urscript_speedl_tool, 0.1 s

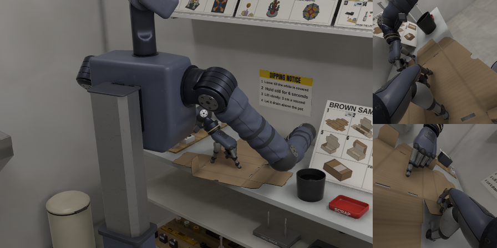R 314 870 1802, -12 98 16, -60 -20 78, 30, tips 16 16 107, 16 79 107, 6 44 74, -10 41 66, -21 39 60. L 121 866 1810, 0 100 1, -87 0 49, 73, tips 15 13 123, 15 -107 123, 6 -44 75, -10 -40 66, -22 -39 60. Base. Camera 878, -2 36 93, 100 4 0

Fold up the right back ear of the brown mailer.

speedl(in_tool([0.028, 0.076, -0.021, 0.00, 0.00, 0.00]), a=5) # right
rq_move(174) # right
set_thumb([0.000, 0.000, 0.000]) # right
set_index([0.000, 0.000, 0.000]) # right
set_middle([0.000, 0.000, 0.000]) # right
set_ring([0.000, 0.000, 0.000]) # right
set_little([0.000, 0.000, 0.000]) # right
speedl(in_tool([0.000, 0.000, 0.000, 0.00, 0.00, 0.00]), a=5) # left
rq_move(102) # left
set_thumb([0.000, 0.000, 0.000]) # left
set_index([0.000, 0.000, 0.000]) # left
set_middle([0.000, 0.000, 0.000]) # left
set_ring([0.000, 0.000, 0.000]) # left
set_little([0.000, 0.000, 0.000]) # left
set_base([0.000, 0.000, 0.00])
